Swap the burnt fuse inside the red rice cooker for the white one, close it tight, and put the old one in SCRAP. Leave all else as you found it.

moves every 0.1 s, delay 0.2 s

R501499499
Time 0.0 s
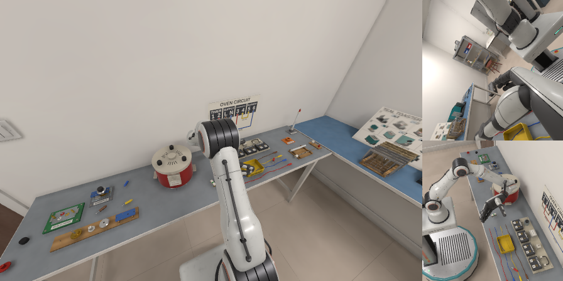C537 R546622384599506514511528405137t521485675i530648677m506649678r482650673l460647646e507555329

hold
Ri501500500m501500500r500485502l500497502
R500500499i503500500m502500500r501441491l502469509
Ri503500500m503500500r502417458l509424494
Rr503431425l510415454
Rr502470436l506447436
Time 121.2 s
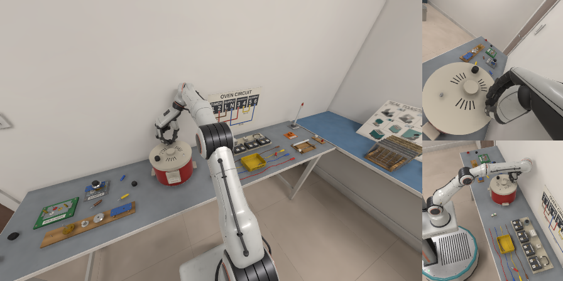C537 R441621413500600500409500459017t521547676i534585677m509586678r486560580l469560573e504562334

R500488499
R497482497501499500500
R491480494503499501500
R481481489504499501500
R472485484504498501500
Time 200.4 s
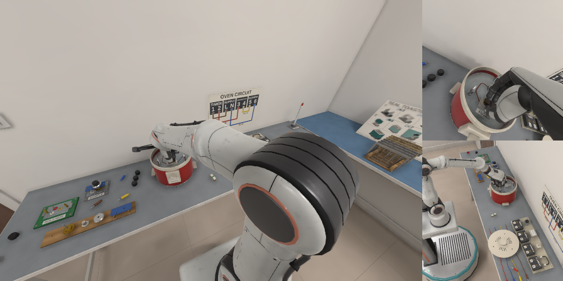C537 R448629383499600506477494597017t522547677i534586678m509586678r485557594l469555584e524531274

Ri500495500m500494500
Ri500495500m500499499
Rt500505499i499497499m500496498
Rt501518495i498493497m499491495r500501497l501501497
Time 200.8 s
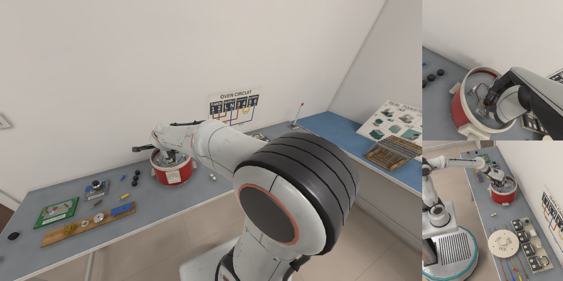C537 R448629383499600506477494597012t522546676i534580678m509580679r485557594l469555584e524531274

R501500499t503530490i497487494m499485493r501500496l501501496
Rt503532488i497485494m499484492r500500496
Rt504532488i497484494m499483492r500500496l501501496
Rr500500496
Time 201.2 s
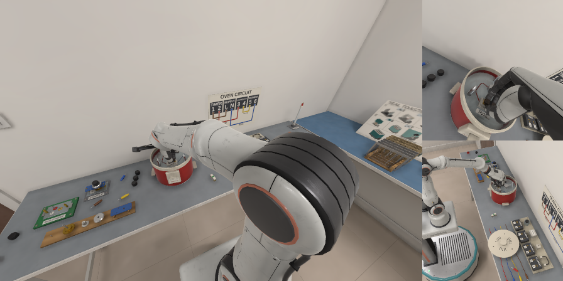C537 R448629383499600506477494597009t521549676i533578678m509579678r486557591l470556582e524531274

Rr500501496l501501497
Rr500501496l500501497
hold
Rr500501496l500501497
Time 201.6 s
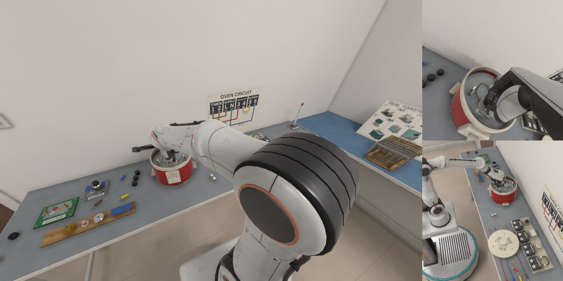C537 R448629383499600506477494597008t522549676i534578678m510578678r486557586l470557578e524531274

hold
Rr500501497l500501497
hold
Rr499502498
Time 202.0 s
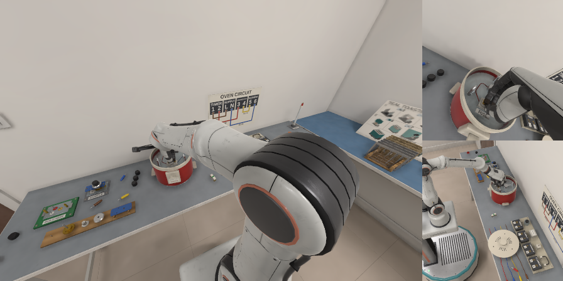C537 R448629383499600506477494597008t522549676i534578678m510578678r486559582l469559574e524531274

R501499499
R501498499
R501497500
R501496500
R501495500
R501496499
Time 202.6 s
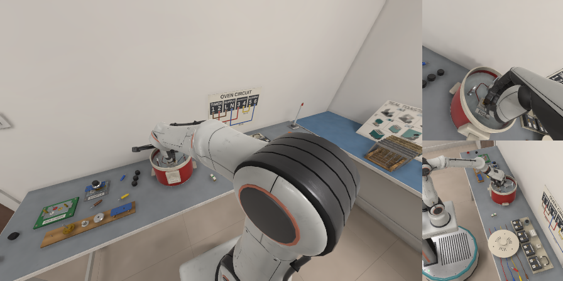C537 R448629383499600506477494597008t522549676i534578678m510578678r486560580l469559572e524531274

R501497499
R500496500
R500496500
R501497500
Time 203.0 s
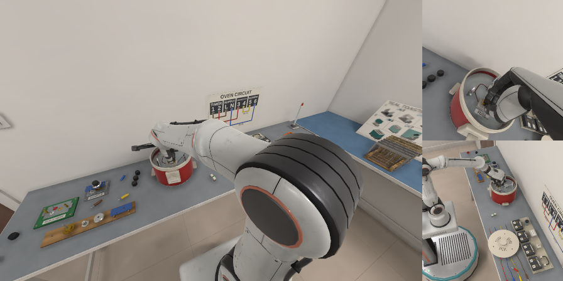C537 R448628383499600506477494597008t522549676i534578678m510578678r486560579l469559572e524531274

hold
hold
hold
R501494499
